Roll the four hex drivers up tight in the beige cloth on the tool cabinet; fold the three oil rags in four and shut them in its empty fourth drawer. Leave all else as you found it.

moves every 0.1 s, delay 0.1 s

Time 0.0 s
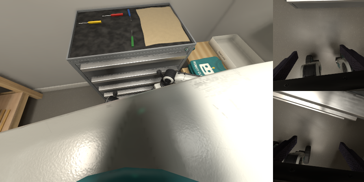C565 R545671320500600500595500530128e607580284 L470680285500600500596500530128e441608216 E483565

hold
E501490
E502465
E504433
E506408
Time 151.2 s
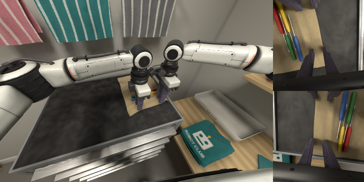C545 R533601331500600499471501596025e600530299 L503601320500600500529500404025e433537292 E492545

R500508500 L500507501
R500507500501500500500 L501505500
R501504501 L501503500
hold
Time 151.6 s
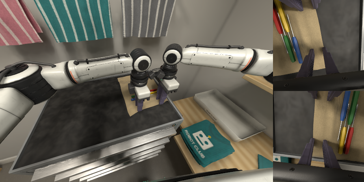C545 R533603332500600500471500596025e601531299 L503603320500600500529500404025e433539292 E492545

R500502501500500500495 L500502501500500500495
hold
R500502501500500500493 L500502501500500500493
R500502501500500500504 L500502501500500500504
R500502502500500500504 L499502502500500500493
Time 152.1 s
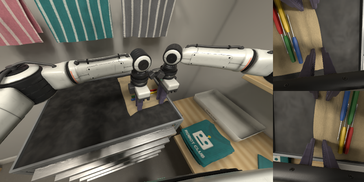C545 R533603332500600500471500596019e601531299 L503603320500600500529500404019e433539293 E492545

R500502502500500500504
L499502502
R500502502500500500504 L500502502500500500504
R500502502500500500504 L500502502500500500496
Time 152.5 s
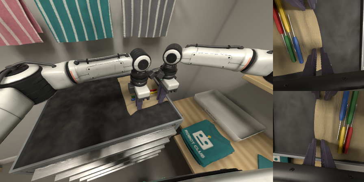C545 R533603332500600500471500596010e600531300 L503603321500600500529500404012e433539293 E492545

R500502502500500500504 L499502502
R500502501500500500508
R500502501500500500497
L500502501500500500497
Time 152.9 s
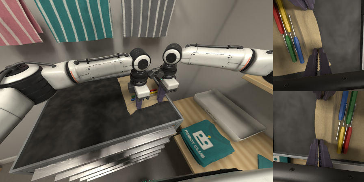C545 R533603333500600500471500596005e600531300 L503603321500600500529500404006e433539293 E492545

hold
R500502501500500500504
R500502500499500500490
hold
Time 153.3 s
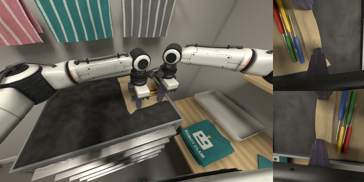C545 R533603333500600500471500596000e600531300 L503603321500600500529500404000e433539293 E492545

hold
hold
hold
hold
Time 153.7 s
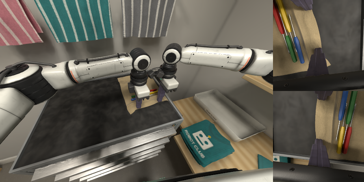C545 R533603333500600500471500596000e600531300 L503603321500600500529500404000e433539293 E492545

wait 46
R500502498 L500502498
R501502495 L500502495
R502502489 L501502490
R502502484 L502502486e498498500
R502502482 L502502483
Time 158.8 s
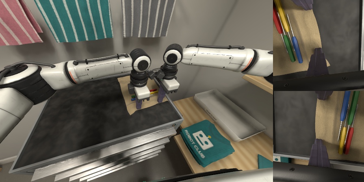C545 R533603330500600500471500596000e602531298 L503603318500600500529500404000e432538292 E492545

R503502482 L501502483
R503502481 L501502483
R502502481 L502502483
R502502482 L502502483
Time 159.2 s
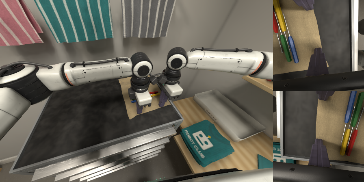C545 R534604322500600500471500596000e605531296 L504604311501600501529501404000e431538292 E492545

R503502482 L501502484
R503502481 L501502483
R503502481e504497496 L502502483
R502502482 L502502483
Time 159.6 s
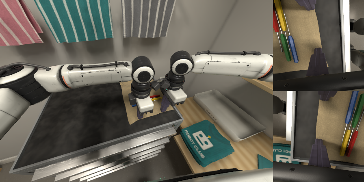C545 R535604314500600500471500596000e608531294 L505604305500600501529501404000e430539292 E492545

R502502482 L502502484
R502502486 L501502487
R502502491 L501502491
hold
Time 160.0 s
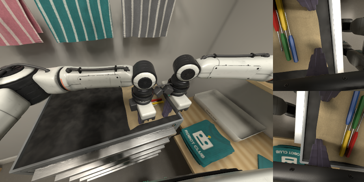C545 R535603309500600500471499596000e609531293 L505604299500600501529501404000e430539292 E492545

hold
hold
R500500499500500499510 L500500499499500500508
R500497499500500499521 L500497499499500500521
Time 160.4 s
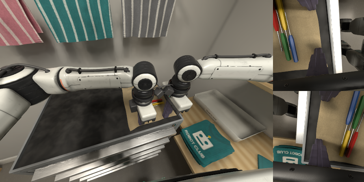C545 R536603308500600500471500596000e609531293 L505603298500600500529500404000e430539292 E492545

R500494501 L500494500
R499491503500500500521 L499491502500500500531
R498493505 L498493506
R497496508500500500504 L497496509500500500507
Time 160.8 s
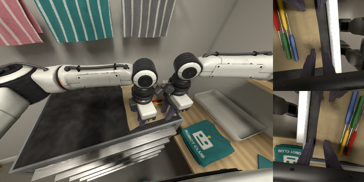C545 R535601308500600500471500596032e608529294 L505601299500600500529500404031e430538292 E492545

R498498508 L498498508
R499499506 L498499506
R499500503 L499500503
hold
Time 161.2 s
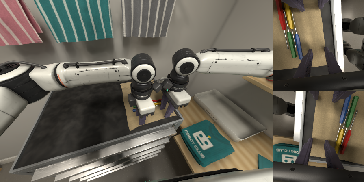C545 R535600311501600500471500596036e607529294 L504600302500600500529499404035e429537292 E492545

hold
hold
R500501500 L500501500
R500503500 L500503500
R500505500 L500505500e501499501
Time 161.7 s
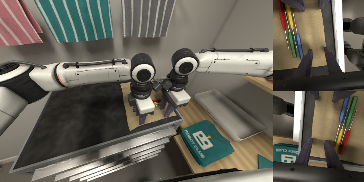C545 R534600311501600500471500596036e607529294 L504600302501600500529500404035e430538292 E492545

R500507499500500501500 L500507499
R500507499 L500507499
R501507500 L500507500501500501500
R501506500 L500505500
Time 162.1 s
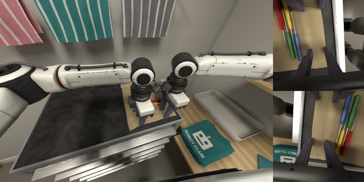C545 R534603311500600500471500596036e608531294 L504603302500600500529500404035e429538292 E492545

R500504500 L500503500
L500503500
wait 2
R500503500500500500493 L500503500500500500494
hold
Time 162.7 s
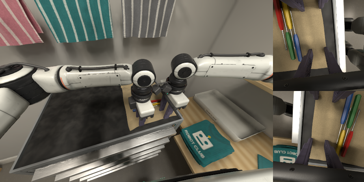C545 R535604311500600500471500596036e608531295 L504604302500600501529501404035e430538292 E492545

hold
hold
hold
hold
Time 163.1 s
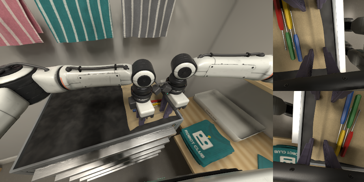C545 R534604311500600500471500596029e608531295 L504604302500600500529500404029e430538292 E492545

R500503501500500500496 L500503501500500500495
L500503502
R500503502500500500494 L499503503500500500495
R500503503
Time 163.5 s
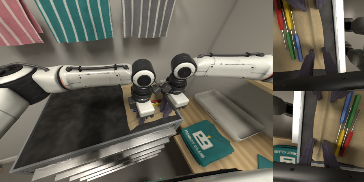C545 R534604311500600500471500596019e608531295 L504604302500600500529500404019e430539292 E492545

R500503503500500500496 L499503503500500500495
L499503503
R500503502500500500495 L499503503500500501496
R500503503 L499503503
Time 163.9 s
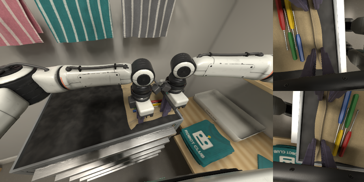C545 R534604312500600500471500596010e607531295 L504604303500600500529500404010e430539292 E492545

R500503503500500500497 L499503503500500500497
R499503502
R499503502500500500497 L499503502500500500497
L498503503
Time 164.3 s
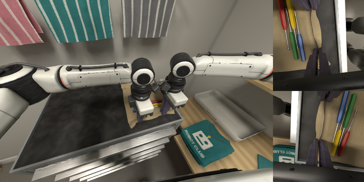C545 R534604313500600500471500596002e607531295 L504604304500600500529500404002e430539292 E492545

R500503502
hold
hold
R500503501500500500504 L499502501500500500504
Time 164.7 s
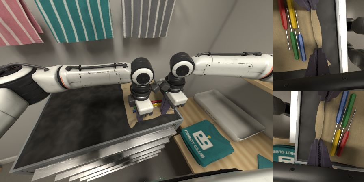C545 R534604313500600500471500596002e607531295 L504604304500600500529500404002e429539292 E492545

hold
hold
hold
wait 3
R500501501 L500500501
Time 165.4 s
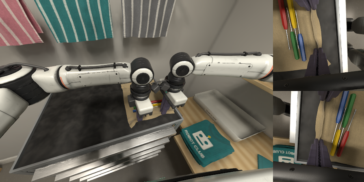C545 R534604313500600500471500596003e607531295 L504604304500600500529500404002e429539292 E492545

R500498501 L500498502
R500493503 L500493503
R500488503 L499488503
R499488504 L499488504
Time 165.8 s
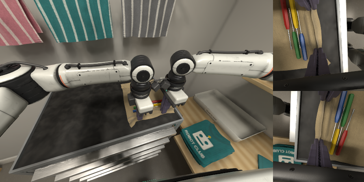C545 R534601314500600500471500596003e607530295 L504601305500600500528500404002e429537292 E492545

R499490505 L499490505
R499492506 L499492506
R498493508 L498493507
R497494510 L497494509
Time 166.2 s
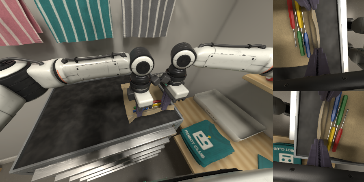C545 R533597316500600500471500596003e606529295 L503597307500600500529500404002e429536292 E492545

R497494511e494494503 L496494511
R496496512 L496495512
R496497513 L496497513
R497498512 L497499513
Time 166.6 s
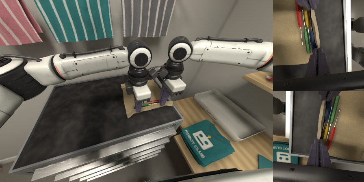C545 R532594322500600500471500596003e603527297 L501594312500600500529500404002e429534292 E492545

R497500512 L497500512501500501500
R497502512 L497501512
R497503512 L496503512
R496504512 L496504511
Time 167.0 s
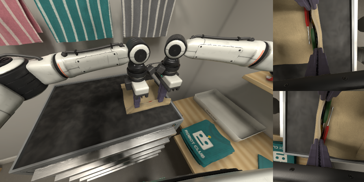C545 R530595327500600500471500596003e600527299 L500595318499600500529500404002e430534292 E492545

R496505511 L497505511
R497506510 L498506510e501499500
R498507509 L498507509
R498506506 L498505507
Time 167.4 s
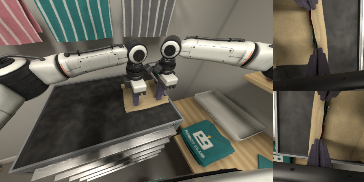C545 R529597331500600500471500596003e597529301 L498597322499600500529500404002e430534292 E492545

R499504503 L499504504
hold
R500500501 L500501500
hold
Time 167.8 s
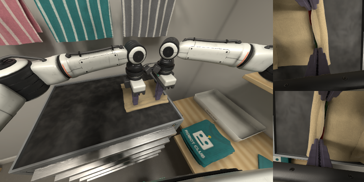C545 R529598332500600500471500596003e597529301 L498598323499600500529501404002e430535292 E492545

hold
L500500501
R499500502 L500500502
R498501504 L499500504500500499500
